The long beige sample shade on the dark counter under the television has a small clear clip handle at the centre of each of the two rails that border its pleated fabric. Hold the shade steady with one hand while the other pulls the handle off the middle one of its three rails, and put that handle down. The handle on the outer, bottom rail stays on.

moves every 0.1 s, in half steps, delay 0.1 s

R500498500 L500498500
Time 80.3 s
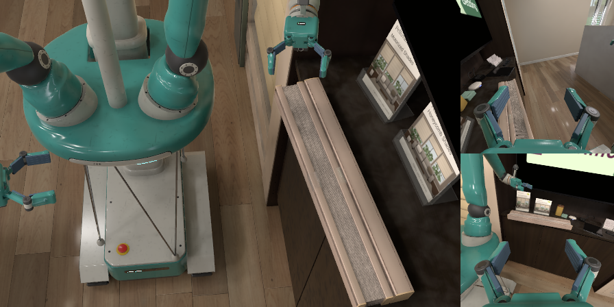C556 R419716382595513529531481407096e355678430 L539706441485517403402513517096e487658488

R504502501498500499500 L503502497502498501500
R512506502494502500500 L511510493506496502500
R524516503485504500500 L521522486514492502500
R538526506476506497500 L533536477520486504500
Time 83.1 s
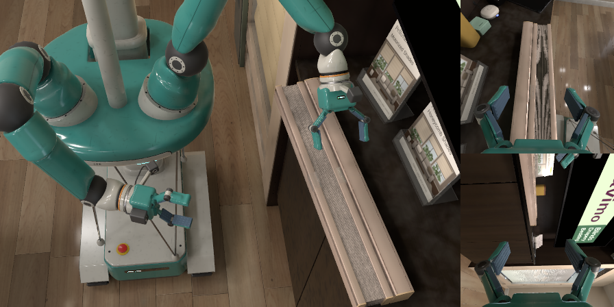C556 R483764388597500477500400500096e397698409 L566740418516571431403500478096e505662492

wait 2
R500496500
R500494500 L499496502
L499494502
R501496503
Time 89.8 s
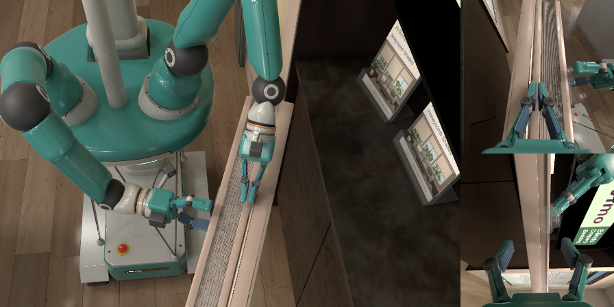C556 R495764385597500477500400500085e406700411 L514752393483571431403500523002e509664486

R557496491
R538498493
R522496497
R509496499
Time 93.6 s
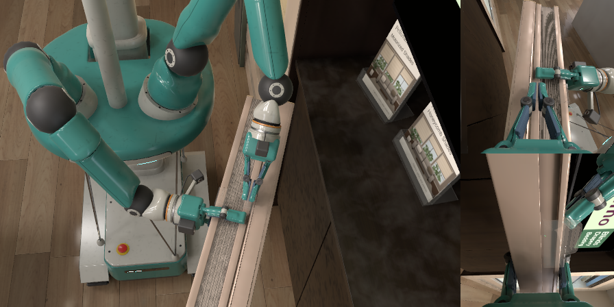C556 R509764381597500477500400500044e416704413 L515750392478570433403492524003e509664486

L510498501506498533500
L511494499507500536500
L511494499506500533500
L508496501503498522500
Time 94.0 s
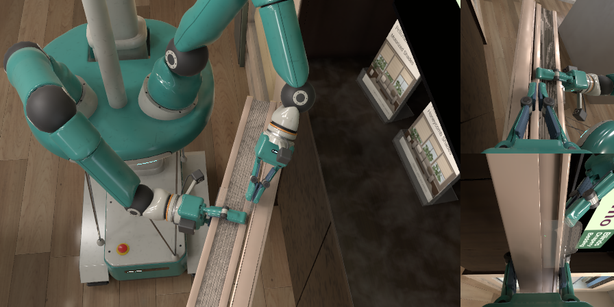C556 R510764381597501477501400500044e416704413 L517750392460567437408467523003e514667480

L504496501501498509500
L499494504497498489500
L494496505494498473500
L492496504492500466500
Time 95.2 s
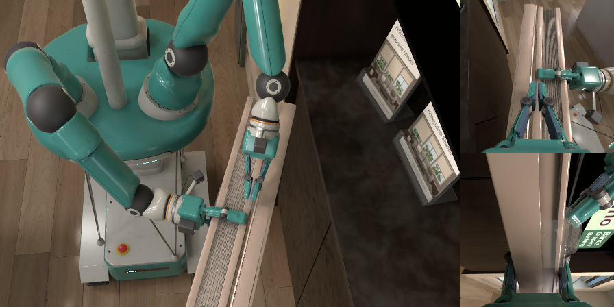C556 R509764381597501476501400500044e416704413 L516748392483570431403499523003e508663488

hold
hold
hold
L499486502
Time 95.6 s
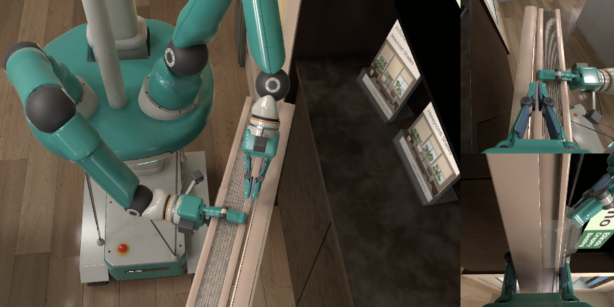C556 R509764381597501477501400501044e416704413 L516747392483570431403500523003e508663488

L505472506501500498500
L525472514499494496500
L549482524501488492500
L576496532500484487500
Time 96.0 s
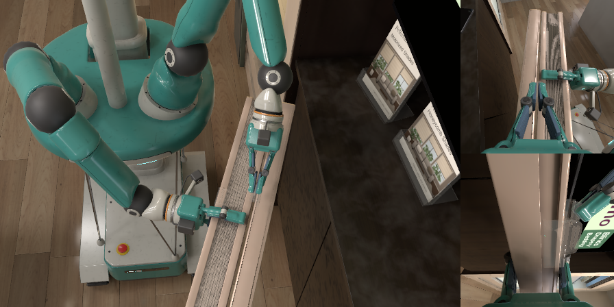C556 R509764381597501477501400501044e416704413 L521743395489571430402503519003e505663492

L592508540500480485500
L599514544501478484500
L601516545502478482500
L601516545502478482500
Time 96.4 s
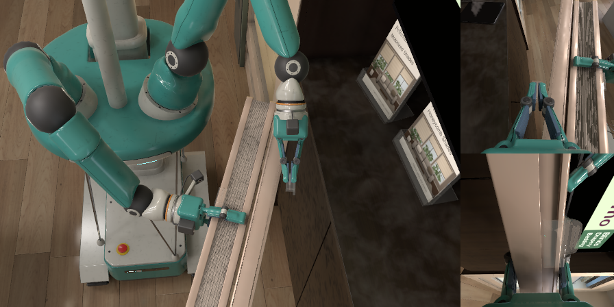C556 R509764381597501477501400501044e416704413 L540745402505571430401513506002e504662493

L601516545501476484500
L601514545499476483500
L599514544500478481500
L599516544502478482500
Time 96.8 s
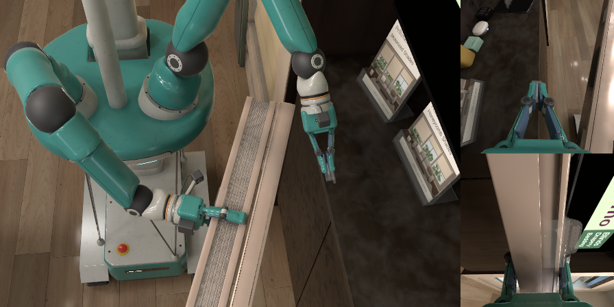C556 R509764381597501477501400501044e416704413 L564749412527568432404526488002e508663490

L596520543500480485500
L585532535501486490500
L574544525500492494500
L565552519
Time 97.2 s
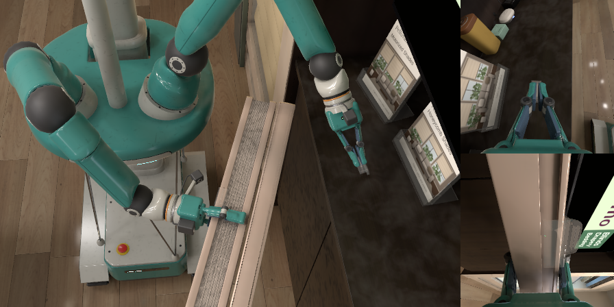C556 R509764381597501477501400501044e416704413 L581755419539566436408533479002e514666487

L560552517
L542544513
L523534507
L508522502
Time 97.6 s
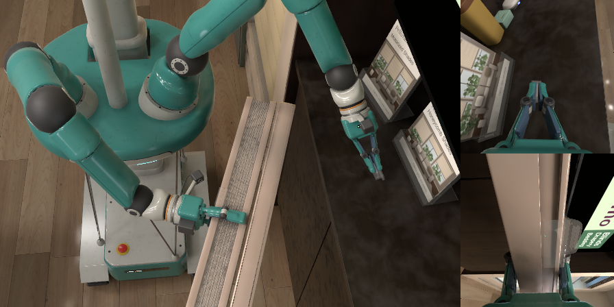C556 R509764381597501477501400501044e416704413 L592766422540566436408534478002e526674482

L501512503
L499504504
hold
L497498501
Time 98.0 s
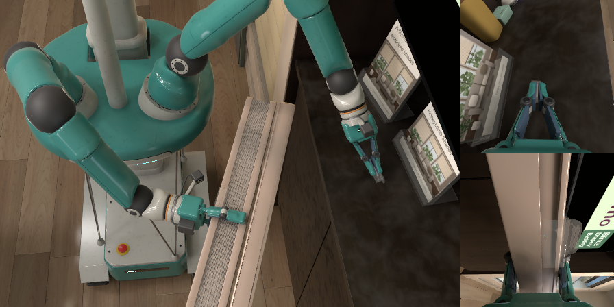C556 R509764381597501477501400501044e416704413 L593769422540566436409534478002e529676482

hold
hold
L500502500502500501524
hold
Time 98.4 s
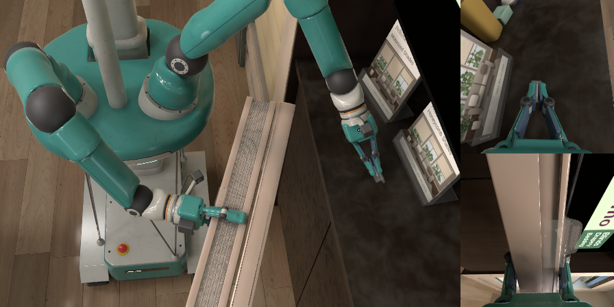C556 R509764381597501477501400501044e416704413 L593769422540566437409534478002e529676482

hold
hold
hold
hold
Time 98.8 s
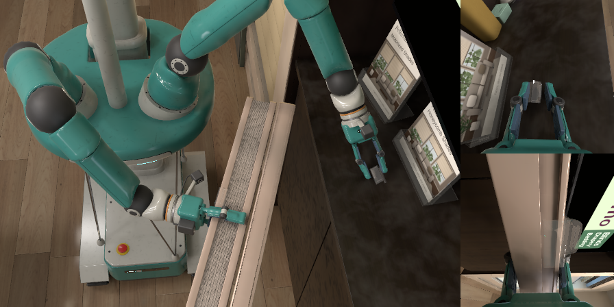C556 R509764381597501477501400501044e416704413 L593770422540567437409534478030e529676481

R499494502
hold
hold
L497482501500500500530
L497468501
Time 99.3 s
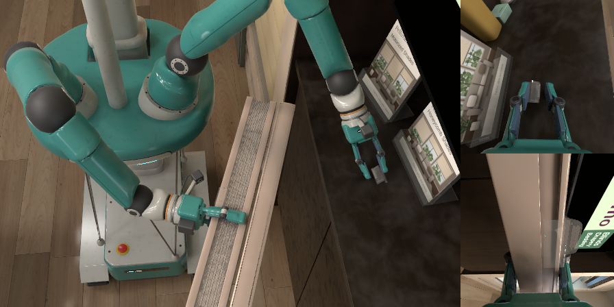C556 R509764381597501477501400501044e416704413 L593769422540567437409534478030e528675482

L490450499
L474442496
L451440489
L432444483
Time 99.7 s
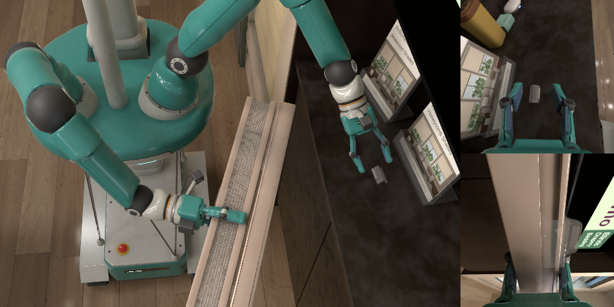C556 R509764381597501477501400501044e416704413 L589759421540567437409534478060e523671483

L421454473498506506500
L418466461499514510500
L416476453500520515500
L416482446500524519500
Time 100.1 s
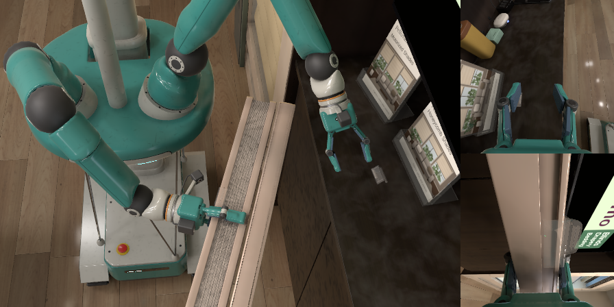C556 R509764381597501477501400501044e416704413 L570750412531569434405529486060e510665488

L417482444500526521500
L417484444500526521500
L417484444500526519500
L417482444498526518500
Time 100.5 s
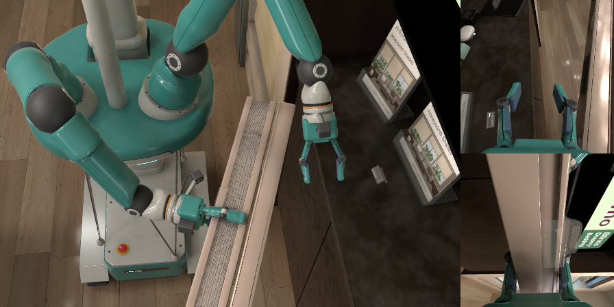C556 R509764381597501477501400501044e416704413 L552747400508572431401515504060e510664487

L415482444498526520500
L416482448500524521500
L418492468500518515500
L423502486499512508500
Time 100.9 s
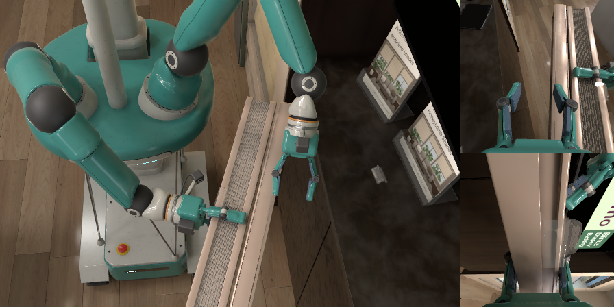C556 R509764381597501477501400501044e416704413 L536745390488572431402503520060e512665484

L437506501
L458506508
L479502508497500501500
hold
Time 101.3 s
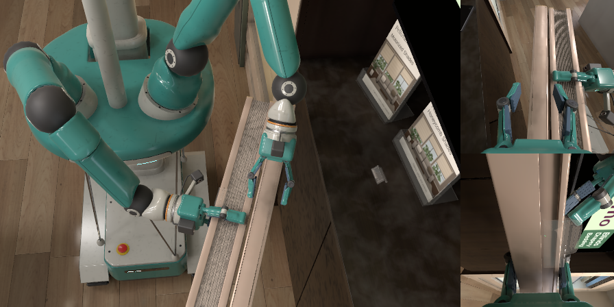C556 R509764381597501477501400501044e416704413 L524747390484571432403500523060e510665484

L499498502
hold
L499500502
L499508502
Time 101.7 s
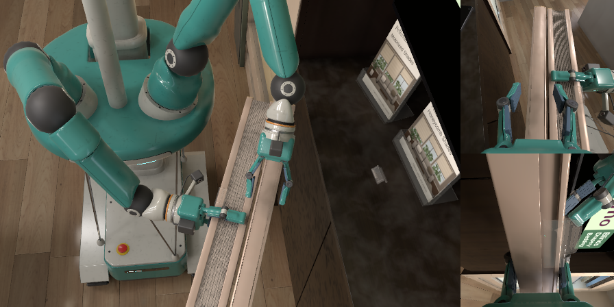C556 R509764381597501477501400501044e416704413 L524747390484571431403500523060e510664485

L499518502
L497526501500502500500
L497526501
L499520502
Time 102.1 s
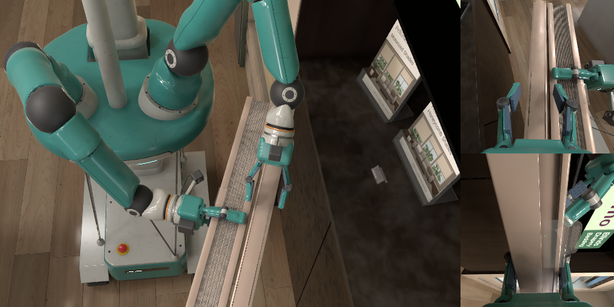C556 R509764381597501477501400501044e416704413 L523753390483571431403500524060e512666482

L499512504
L499504504
L499500502
hold
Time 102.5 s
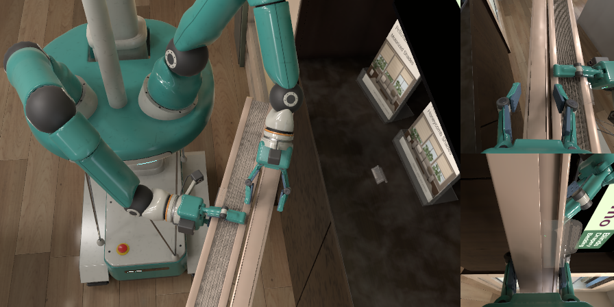C556 R509764381597501477501400501044e416704413 L523755390483571431403500524060e513666481

hold
L499498502500500500460
L499498502500500500460
L499498502501500498460
hold
L500498500501500498460
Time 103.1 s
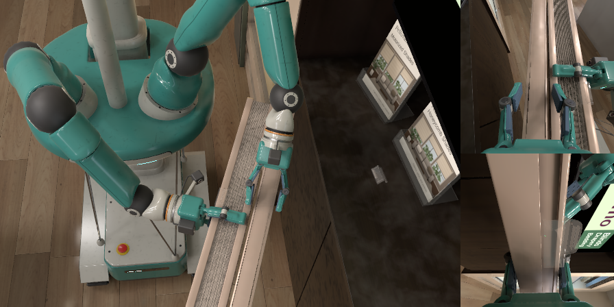C556 R509764381597501476502400501044e416704413 L523755390483571431403500524050e513666481

L500498500500500500460
L500498500500500500490
L499500502500500500490
L499500502499500497490
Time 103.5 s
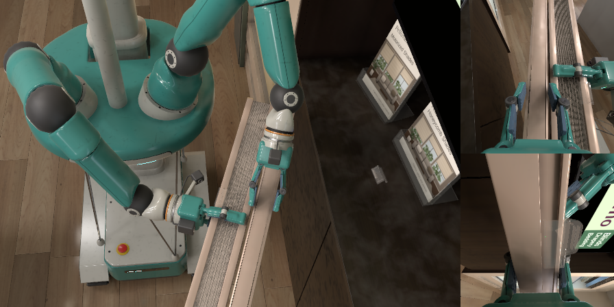C556 R509764381597502476502400501044e416704413 L524754390483571432403499524041e513666481

hold
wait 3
R499490502503500497536
hold
hold
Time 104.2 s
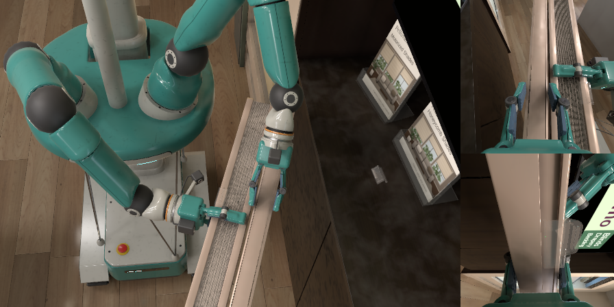C556 R509764381597501476502400502044e416704413 L524754390483570431403500524041e513666481

hold
hold
hold
hold
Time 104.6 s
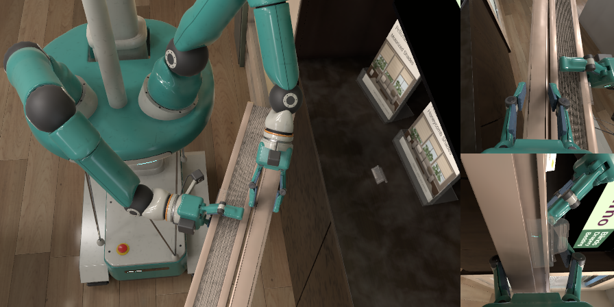C556 R509763381597500476500400501080e416704413 L523756390484571432403501524041e513666480

hold
R490500505
R475500507
R454498513 L503492505499498502500
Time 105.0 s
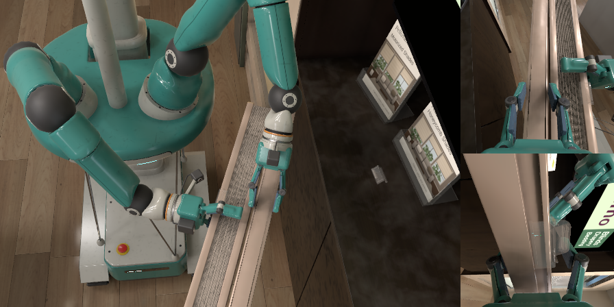C556 R508763382597500476500400500080e414703413 L524755390484571431403501524041e513666480

R431498518 L510492509499496502500
R416496520 L523492520499492502500
R413498523 L540494532499486502500
R424498520 L558494543499480502500
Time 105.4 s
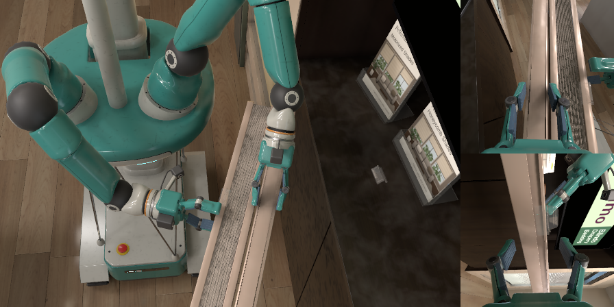C556 R495763385597500476500400500080e406700411 L526755392486571431402501521041e513666482

R445498514 L574494553499476502500
R468498509 L582496558501474503500
R488498505 L586496559502472501500
L587494555500474500500
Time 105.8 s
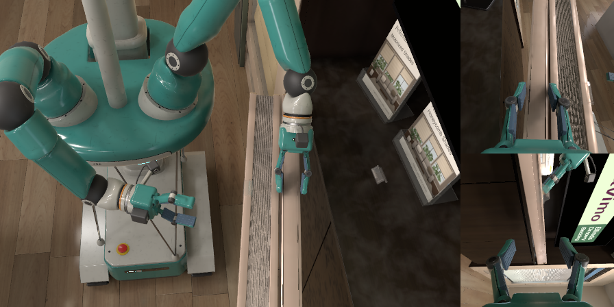C556 R483764388597500476500400500080e397698410 L541755402497571429400500504041e511665486

R499496502 L591494550499476502500
L593496544499478502500
L590500539500480500500
L582504532500484500500
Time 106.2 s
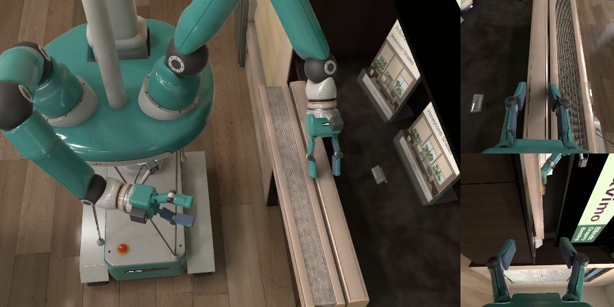C556 R483763388597500476500400500080e397697410 L561755412510571430401500486041e513666487

L570510524499488502500
L555514518499492502500
L538516512
L520514509
